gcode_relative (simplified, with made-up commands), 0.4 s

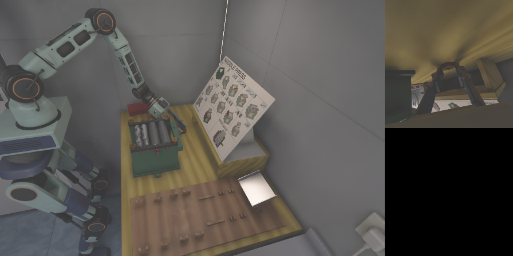R 606 59 25, 64 -50 -59, 62 79 0, 37. Base. Camera 403 -780 700, 24 75 -62, 96 -28 4

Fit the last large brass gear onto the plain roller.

G91 G1 X-0.7 Y-0.5 Z22.8 A1.2 B-0.7 C-1.5 S25.7
